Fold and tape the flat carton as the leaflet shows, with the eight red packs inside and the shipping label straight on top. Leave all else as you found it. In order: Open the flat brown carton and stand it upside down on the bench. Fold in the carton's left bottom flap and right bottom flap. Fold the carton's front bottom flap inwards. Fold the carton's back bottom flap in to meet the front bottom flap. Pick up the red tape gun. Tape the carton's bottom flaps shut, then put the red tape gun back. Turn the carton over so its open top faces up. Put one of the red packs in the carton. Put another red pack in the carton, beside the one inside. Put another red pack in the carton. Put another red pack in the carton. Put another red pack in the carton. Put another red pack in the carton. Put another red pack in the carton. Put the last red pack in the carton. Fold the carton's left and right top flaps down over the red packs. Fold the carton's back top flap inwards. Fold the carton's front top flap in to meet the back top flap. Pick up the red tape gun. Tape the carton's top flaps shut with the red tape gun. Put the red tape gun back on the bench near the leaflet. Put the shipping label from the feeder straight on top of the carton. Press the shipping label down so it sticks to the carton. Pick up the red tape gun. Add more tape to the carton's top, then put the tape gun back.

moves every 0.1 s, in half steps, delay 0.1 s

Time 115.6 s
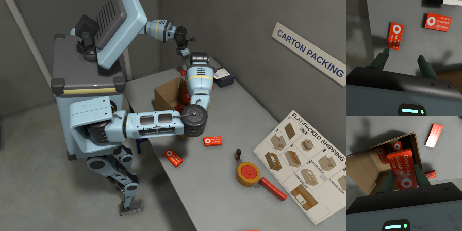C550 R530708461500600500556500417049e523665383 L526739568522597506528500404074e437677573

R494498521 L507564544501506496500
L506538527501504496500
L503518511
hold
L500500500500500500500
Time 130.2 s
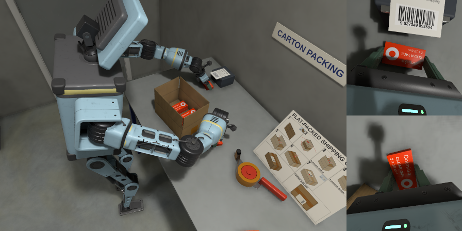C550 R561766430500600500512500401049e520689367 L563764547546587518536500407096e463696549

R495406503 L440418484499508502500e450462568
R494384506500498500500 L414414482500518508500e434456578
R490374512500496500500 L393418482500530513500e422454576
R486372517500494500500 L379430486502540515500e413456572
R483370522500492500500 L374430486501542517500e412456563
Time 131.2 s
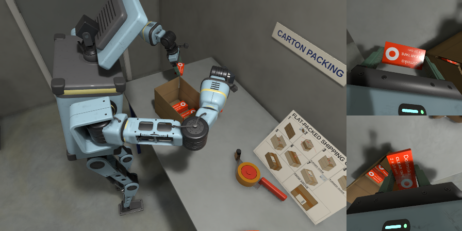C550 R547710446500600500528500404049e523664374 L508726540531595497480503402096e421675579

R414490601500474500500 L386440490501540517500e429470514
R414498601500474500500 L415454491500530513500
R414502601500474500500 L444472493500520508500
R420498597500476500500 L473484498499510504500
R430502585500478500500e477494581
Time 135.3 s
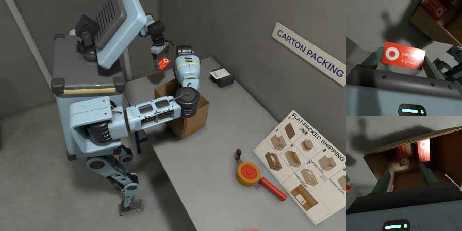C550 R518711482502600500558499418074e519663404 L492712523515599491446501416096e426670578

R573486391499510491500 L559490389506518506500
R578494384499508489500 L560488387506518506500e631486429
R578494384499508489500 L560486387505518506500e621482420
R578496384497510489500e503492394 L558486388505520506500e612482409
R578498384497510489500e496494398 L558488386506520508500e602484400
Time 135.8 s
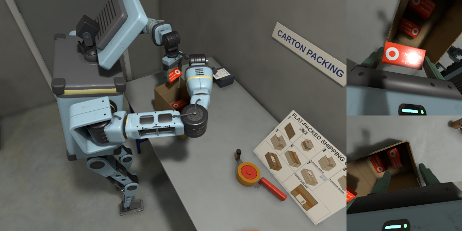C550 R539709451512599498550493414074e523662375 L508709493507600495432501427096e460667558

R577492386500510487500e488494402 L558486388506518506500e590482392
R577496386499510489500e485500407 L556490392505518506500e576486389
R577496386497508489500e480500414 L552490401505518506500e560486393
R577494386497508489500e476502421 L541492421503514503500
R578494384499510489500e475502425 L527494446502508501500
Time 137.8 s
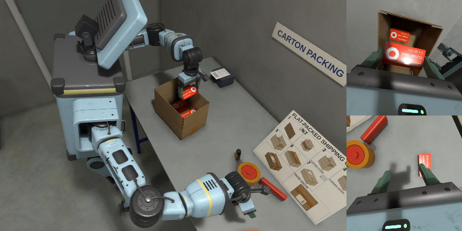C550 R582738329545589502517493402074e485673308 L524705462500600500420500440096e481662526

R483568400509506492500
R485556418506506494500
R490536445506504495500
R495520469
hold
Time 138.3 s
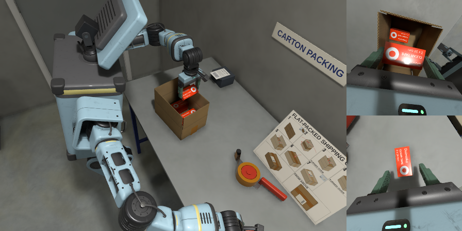C550 R578752307550587506512500401074e479675304 L524705462500600500420500440096e481662526

hold
hold
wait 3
R501500503
hold
hold
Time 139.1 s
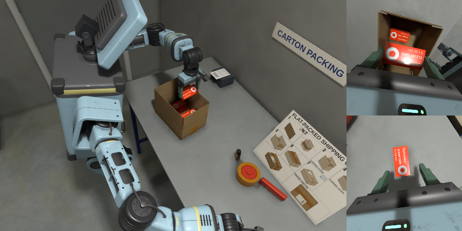C550 R578752307549587506512500401074e479675304 L524705462500600500420500440096e481662526

hold
R508516507500506500500 L502518501
R519534512500510500500e528508517 L504544501498500499500
R527550515500510500500 L505582504492500493500
R534552511501508498500 L506610502481498486500
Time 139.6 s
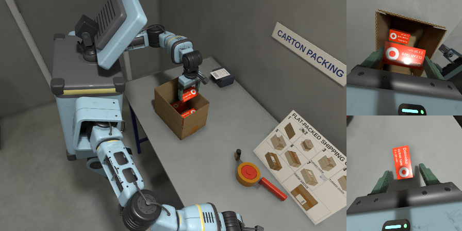C550 R581757309550587503507500400074e482677306 L524712462501600499420500440096e481664526

R527552506500506500500 L506626502466498475500
R522538503500502500473 L502626501458500468500e443602583
R512520502 L498604499465500472500e445584565
L498578499477500480500e459560538
L501556498488500490500
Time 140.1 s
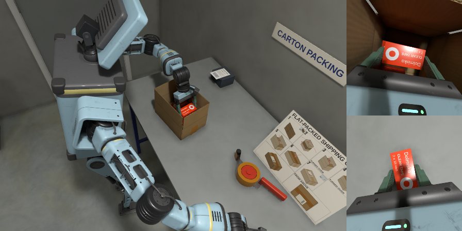C550 R586767310550587502504500400050e491683313 L525742462522593471421500439096e471688542

L500542500497500497511
L500522500
hold
hold
R498498499 L500498500
R492484500 L500484500506500506500
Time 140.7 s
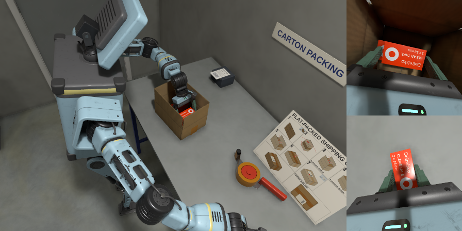C550 R586767310550587502504500400049e491683313 L525750462525591468421500439107e468694544

R481464500 L500462500515500513500
R464434508 L500428500527500521500
R449412522499498502500 L499400502539500529500
R449402551498494506500 L498376499537500528500
R452404580497490510500 L494370505528500523500e534406444
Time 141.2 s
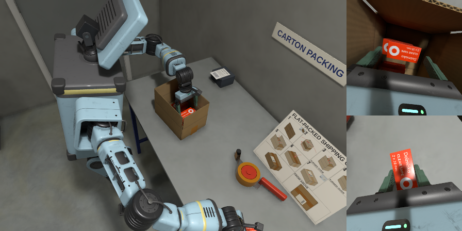C550 R578751314549587502505500400049e478674303 L525732462508599490421500439107e479677531

R457408598497488510500 L481392534515496513500e504426501
R461410607497488510500 L466420569504490501500
R460414609496488511500 L448462599495484494500
R462412610496488511500 L440488613494480492500
R463414608496488511500 L436504618494480494500
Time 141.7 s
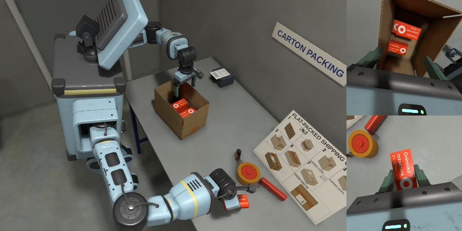C550 R568730337542591504515498401049e475670302 L518711475503600498425501434107e474666541

R462414610497488510500 L436506618494480494500e396510612
R459422613497488510500 L436508618494480494500e385506601
R457430619498488512500e560480537 L436506620494480494500
R456446622496486513500e569478548 L436506620494480494500
R457458627496486511500e574480558 L437506617494480494500
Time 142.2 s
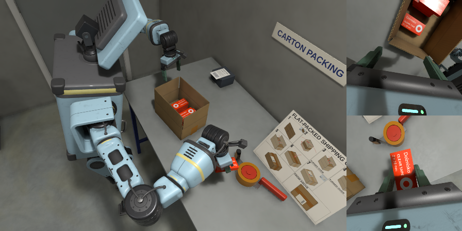C550 R556707370532595505526496404049e490666311 L499712511511599492440501420107e438670574

R454474630496488511500e576482567 L441504610495482494500
R453490632496488511500e576486578 L444506600497484495500
R452496634497488510500e574488586 L460500576497488495500
R452500634498488512500e571486597 L475502547499492497500
R452504634498488512500e566488606 L489504522
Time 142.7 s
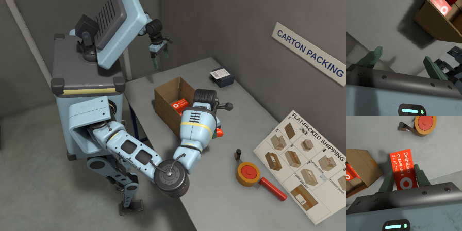C550 R543702405522597504538496408049e510662333 L485713536518598490452500412107e409670581

R455500633497488510500e557486614
R453502632497488510500e548488622
R453500632497488510500e538490627
R451500631496488511500e527492630
R451500631497488510500e516494632
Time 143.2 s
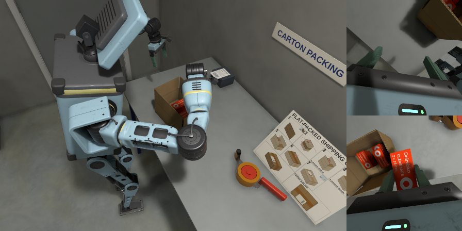C550 R530702441512599503548497412049e522659366 L485713537518598491453500412107e408670581

R453500632499488510500e505494633
R453502632499486510500e492496634
R455500626497488510500 L500500500498500499500
R456498614498490508500
R468500584500492506500
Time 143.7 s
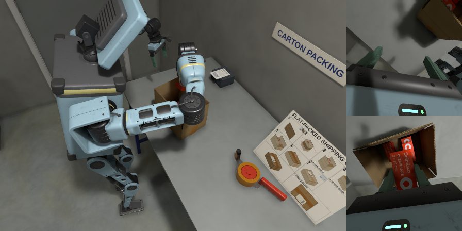C550 R517702475503600500557499418049e519658402 L485713538518598490453500412107e408670581

R482500551501494504500
R494500521
R498500506 L501498498
hold
hold
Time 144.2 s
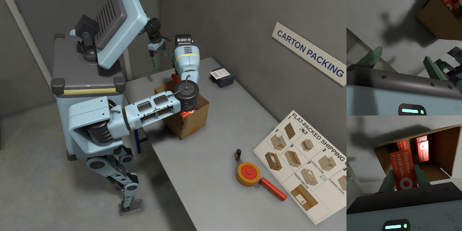C550 R513702485500600500560500420049e516658408 L485713537518598490453500412107e408670581

R502514501
R503532503
R505562506
R505586510500502500500e503540505
R502610507e501552504
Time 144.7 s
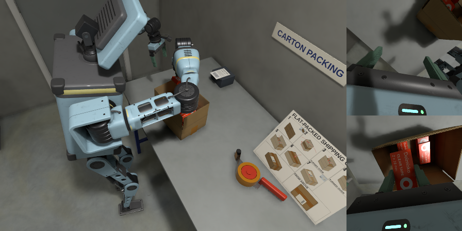C550 R514712486500600500560500420049e517664409 L485713537518598490453500412107e408670581

R501618504e499560502
R499612502e497560501
R500604500e496556501
R500582500e496542501
R500560500
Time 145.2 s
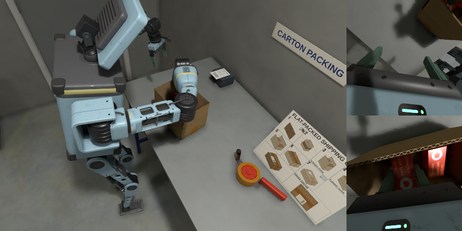C550 R514741487500600500560500420049e516679410 L485713537518598490453500412107e408670581

R501544498
R503532499500500500512
R502520501
R500508500
hold
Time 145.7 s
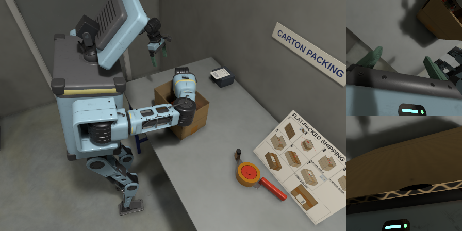C550 R514750487500600500560500420062e515683410 L485713537518598490453500412107e408670581

R500496500
R500480500
R500460500
R500424500
R500394500 L501500496500498500500
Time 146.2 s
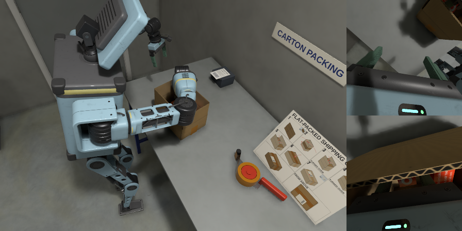C550 R514746487500600500560500420062e516681410 L485713537518598490453500412107e408670581

R500372500e505428497 L507498483501488503500
R502372494503496499500e505426491 L514498467501476504500
R518396474513476498500 L527496439500456508500
R537432449524456497460 L537496413498438512500
R551464428533442495460 L545494395500428515500
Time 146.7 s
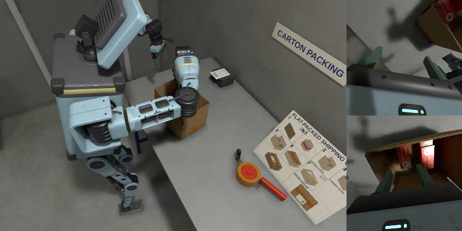C550 R515716485501600504565503424062e518665405 L488713531517598493470498405107e418670580

R554490420537434495460 L546490391500424515500e636488446
R553502418540430493460 L543490394498422514500e627484434
R549504421540430493500 L539492401498428514500e609486431
R547502422537432495500 L533494414498438512500
R546502424537434495500 L524496436500454508500
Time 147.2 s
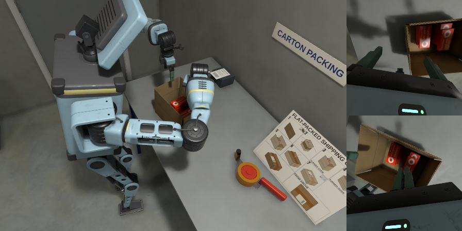C550 R531711462491591540597516485000e521676363 L500711500504600500542499409107e457667561

R544502426535438494500e476558430 L514498460499470504500
R543502423535436494500e474574456 L509498478499482504500
R544504419538434493500e479566475
R539502428533442494500
R527502448525456495500
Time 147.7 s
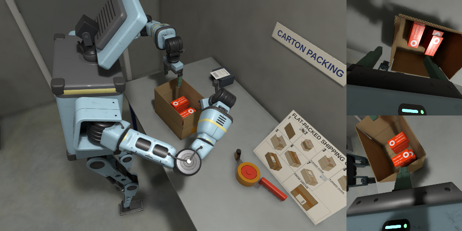C550 R543712441466575556589506546000e516691351 L503710492499600500560501420107e462666556

R513498471514474496500
R505500489504488499500
R501502498
R499502502500500500500
hold
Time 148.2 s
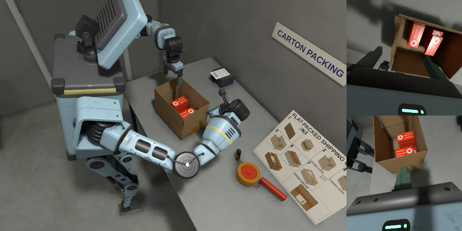C550 R545712436457571556580500560000e516691352 L503710492500600500560500420107e462666556

hold
R496516507 L500514500
R491536514 L501530503
R487560523 L501552504
R485570529 L503562505
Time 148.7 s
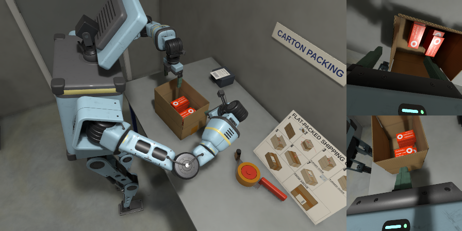C550 R544715437457570557580500560000e515693352 L503713492499600500560501420107e462668557

R484564526 L501556504
R488546519 L502538501
R488520517 L507516490
R485504521 L515502479
R485496521 L520498477
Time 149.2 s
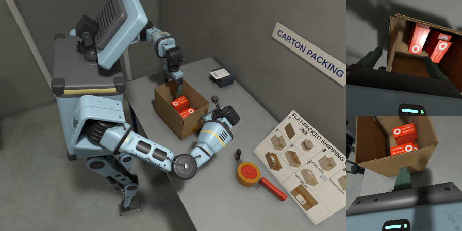C550 R541729443457570557580500560000e513700355 L504725492499600500560501420107e462675556

R486498519 L517500478
R490500512 L511500485
R496500505
hold
hold
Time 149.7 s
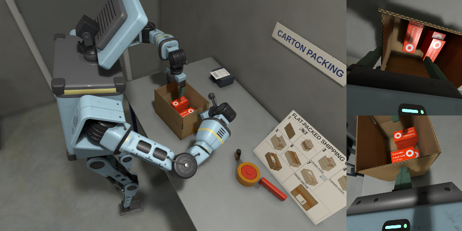C550 R538728447457571557580500560000e514701356 L508725488499600500560501420108e466675552

R497500503 L504500495497500497500
R493502508 L507500490495500496500
R488506517e501498503 L512502481494500494500e503498497
R482512524 L519504472490500493500
R478520531 L525510468485500489500
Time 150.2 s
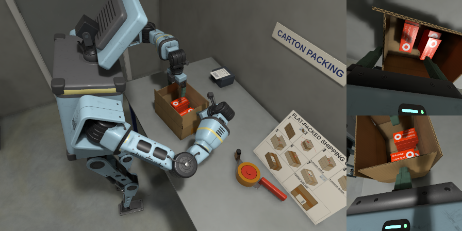C550 R536729449458571557580500560000e514701356 L509725485503600497560496420108e466674552

R472530535500500500500 L525516466483500488500
R475536532 L524524470485500489500
R483540522 L521534471490500493500
R490542514 L518546474498500499500
R496540507 L515554478508500507500
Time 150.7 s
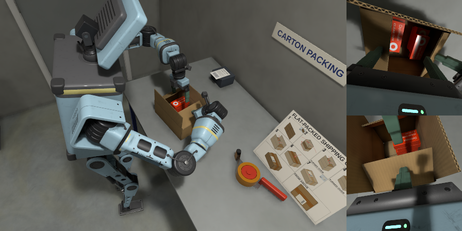C550 R531737457457570557580500560000e512706361 L516731477510599487559484421107e468680548

R500526500 L511556485515500511500
L507550492517500512500
L504538495514500510500
L501526498508500507500
hold
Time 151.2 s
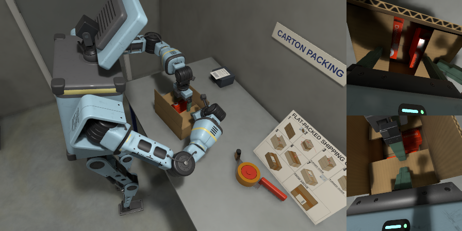C550 R530741457457571557580500560000e512707361 L517742475500600500560500420107e474683539

hold
R500500500
hold
R501500498500500500540
R504494489503500503540
R508484473508500507540
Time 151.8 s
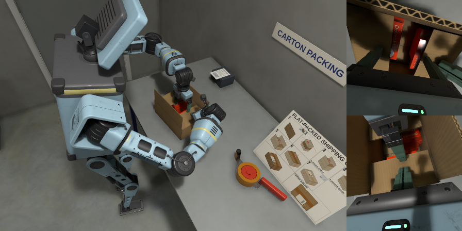C550 R531740456457570557580500560016e512707360 L517742475500600500560500420107e474684538

R516472448515500511532
R519460426522500515500
R508454413527500521500
R488456409529500521500e463502422
R457466416527500521500
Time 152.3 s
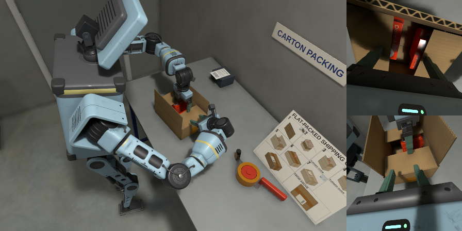C550 R533731439449552568580500560048e508708349 L517742475500600500560500420107e474684538

R433476433524500518500
R430488470517498514500
R439494506510498507500
R451498535
R461500545
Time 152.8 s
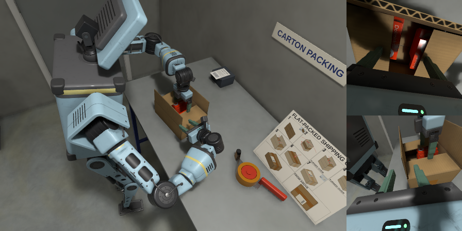C550 R517726430444534575580500560048e496710332 L517742475500600500560500420107e474683538

R471500541e505506512
R478500531500500500460
R489500515500500500460
R496502505500500500460
R502500501500500500472
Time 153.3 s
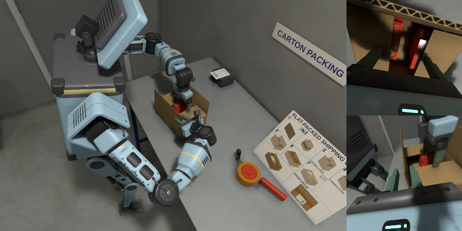C550 R511726438444534575580500560014e496712334 L517742475500600500560500420107e474683538

hold
hold
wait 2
R500500500499502502500
R504500501496502507500
R507502504490500514500
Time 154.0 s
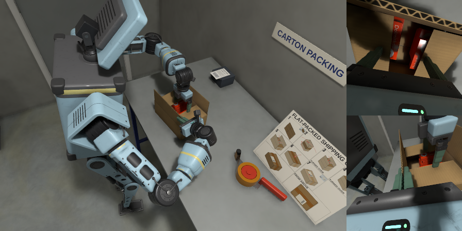C550 R511726438444534575580501560003e496712335 L517742474500600500560500420107e474683538

R516502509481500528500
R522506515471500541500
R526512518463502551500
R528518519459502559500
R528524519456502560500e534496567
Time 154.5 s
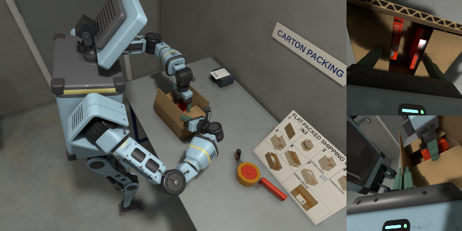C550 R517728442431531566571546553003e505711348 L517742474500600500560500420107e474683538

R526530518456502562500e529498568
R521532515460502557500e521502561
R514530510466502548500e511506554 L501504503
R508524507477502533500e503506537
R503518503485502522500 L501502503
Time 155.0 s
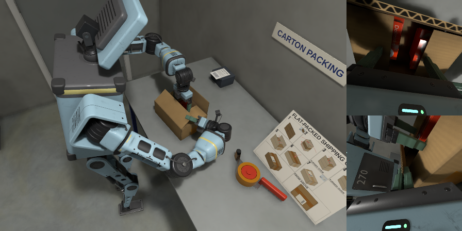C550 R522733446420518558543585532003e510711361 L517742474500600500560500420107e474684538

L499490502
L501470503
L501438503e505462506
L500412500500506500500e505448504
R499504497499500502500 L506412495500536500500e508450496
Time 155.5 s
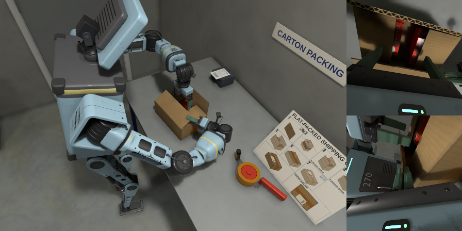C550 R523735447420516557537589527003e510711364 L518733475500600500559500419107e474680539

L511426491500568500468e510458488
L514452490499590502500e509472484
L516468488500600500500e509482484
L516474488500604500500e510484482
L519478491500604500500e510486482
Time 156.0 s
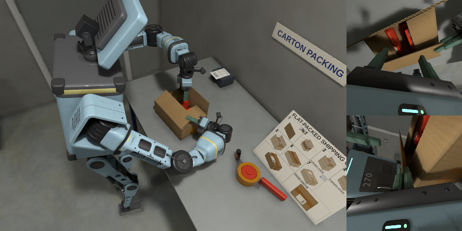C550 R523735446420516557537589527003e510711364 L521718472500600500491500400075e477670536

L541482502500596500500
L564490516500590500500
L562516521500570500500
L550542520500548500500
L530550511500524500500
